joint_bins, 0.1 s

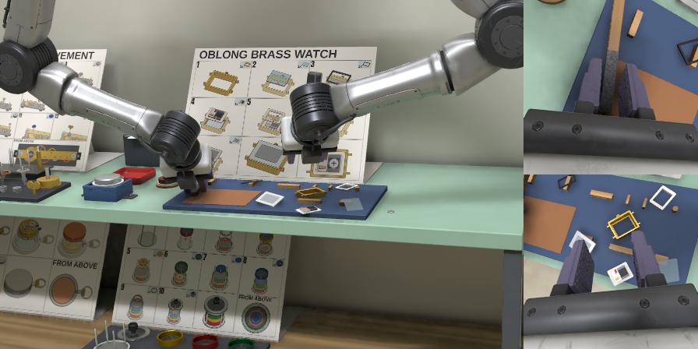R joints 14 44 -103 120 127 68 95, 193 -116 969, 75 33 -57, 40 -92 0, 44. L joints 13 32 -93 102 147 82 116, 253 135 884, 71 13 -70, 25 -97 6, 22. Torso joints 613. Base. Camera -1285 -562 1331, 91 33 -25, 33 -94 -5

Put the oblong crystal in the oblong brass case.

128 130 128 127 126 126 131 119 128 131 129 137 128 132 123 59 128 128 128 128
